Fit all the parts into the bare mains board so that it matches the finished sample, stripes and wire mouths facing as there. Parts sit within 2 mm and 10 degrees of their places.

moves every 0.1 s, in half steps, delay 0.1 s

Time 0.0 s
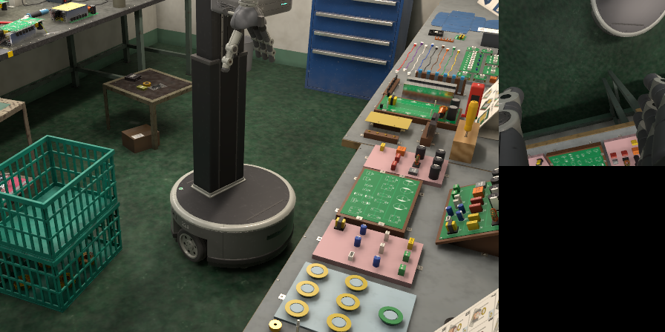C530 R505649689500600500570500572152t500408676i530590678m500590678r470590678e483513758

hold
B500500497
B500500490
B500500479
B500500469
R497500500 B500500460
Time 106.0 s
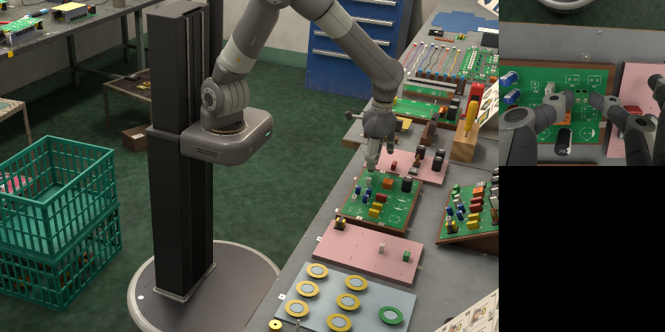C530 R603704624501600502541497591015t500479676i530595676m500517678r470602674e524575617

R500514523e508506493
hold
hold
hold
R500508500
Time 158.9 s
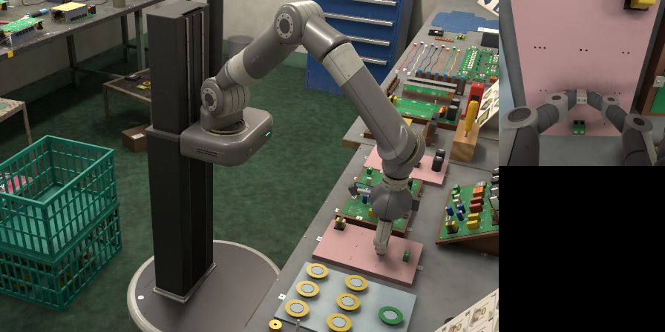C530 R593711530502600504540496591011t500482676i530625656m500516679r470625656e536593594

Rt500506497i500494505m500489495r500494505
Rt500509496i500493506m500486494r500493506
Ri500493506r500493506
R500488500i500492506r500492506
R499466502500502500500i500492506r500492506
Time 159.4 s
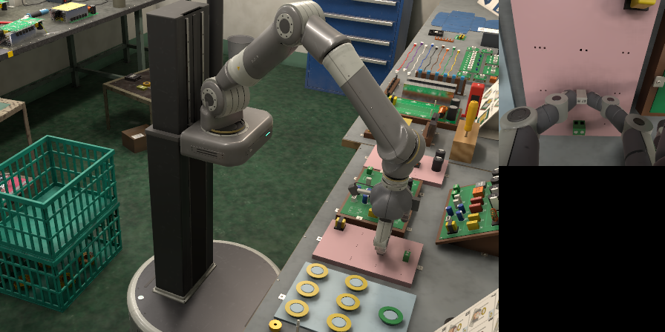C530 R593709530502600504540496591009t500482675i530614666m500515678r470614665e536593594

R500456510500518500500i500492506r500492506
R501462521500542500500i500492505r500492505
R501474531500558500500
R503482535500564500500
R501488534502564501500i500495502r500495503
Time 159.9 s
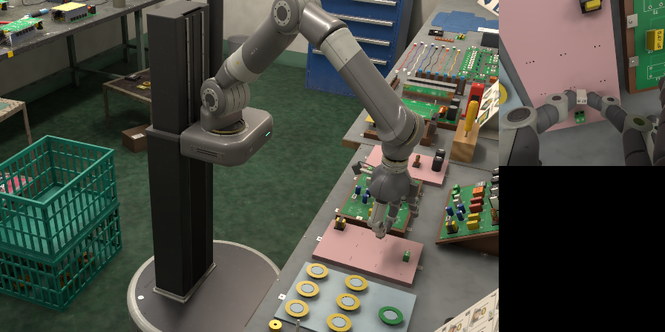C530 R593701537503600502573496568009t500482675i530605672m500515678r470605672e535586602

R503490535502566501500i500494503r500494503
R500492536500566500500i500494503
R500494536500564500500i500494503
R501494534502564501500r500497501
R503494535502566501500
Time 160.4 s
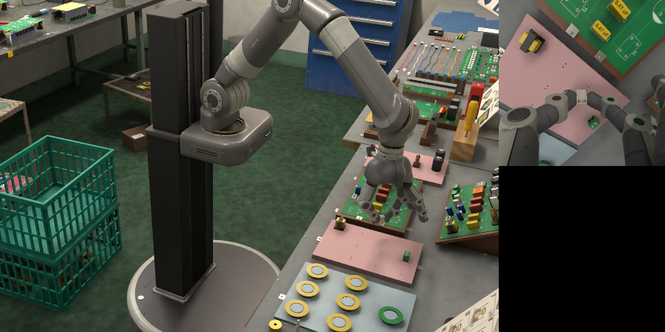C530 R593699547504600501600496504009t500482675i530596676m500515678r470598675e535582612

R503496535500566500500i500498501r500496501
R500496536500564500500
R500496536500564500500
R501496534500566500500
R501496534499566502500e509494540
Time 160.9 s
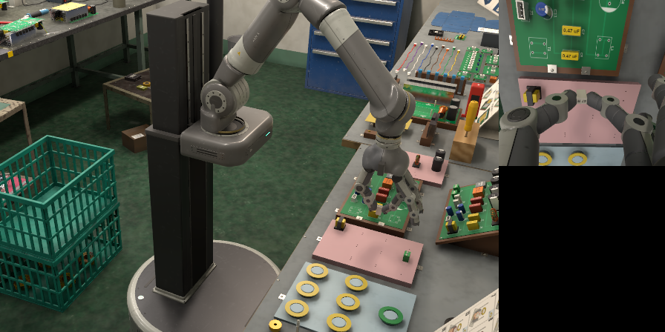C530 R594698556504600498586496449009t500482675i530595676m500515678r470594676e535579622

R501498534499566502500
R502500537500566500500
R501498534500564500500
R501498534500564500500
R503498535500566500500
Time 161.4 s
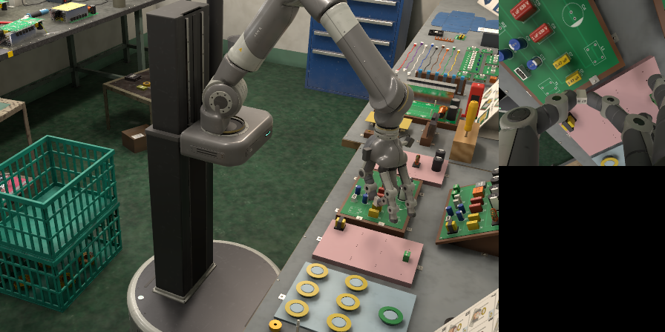C530 R594697567501600496532495406009t500482675i530595676m500515678r470594676e537577632

R502498537502566501500
R501500534502566501500
R501502534500566500500
R500500536500564500500
R502498537500564500500
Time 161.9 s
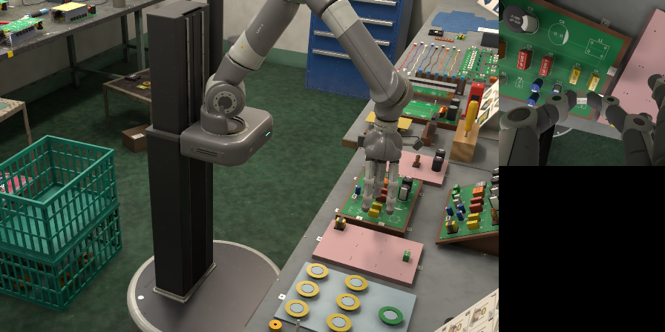C530 R594697575499600496476496403009t500482675i530595676m500515678r470594676e538577640

R503500535500566500500e511506539
R501502534500566500500
R500502536500566500500
R500502536500566500500
R501504534500564500500
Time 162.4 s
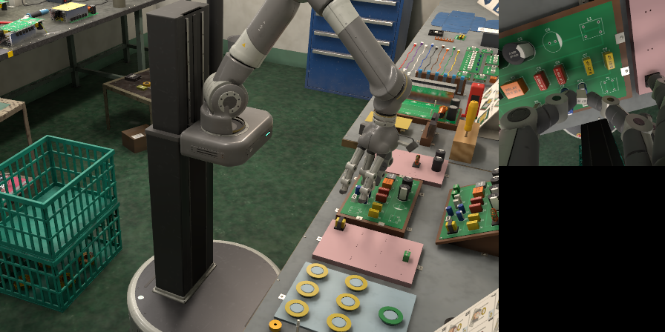C530 R594697585497600497422496438009t500482675i530595676m500515678r470594676e539579651

R503504535502564501500
R501504534502566501500
R501506534499566502500
R502506537499566502500
R503508535500564500500
